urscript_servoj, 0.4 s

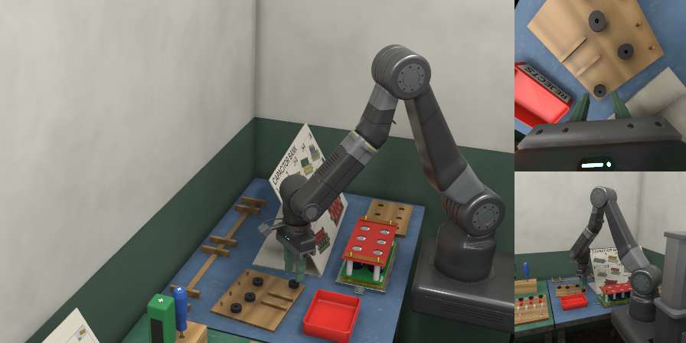R joints -35 40 99 0 41 -15, 458 197 836, 0 0 -100, 76 -65 0, 40. Torso joints 424. Base. Camera 108 1512 1766, 29 -85 -43, -94 -33 2
servoj([-0.6043, 0.7042, 1.7213, 0.0023, 0.7177, -0.2639])
rq_move(163)
set_torso([0.424])
set_base([0.000, 0.000, 0.0000])

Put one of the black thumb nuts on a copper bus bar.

servoj([-0.6044, 0.7160, 1.7268, 0.0025, 0.7005, -0.2639])
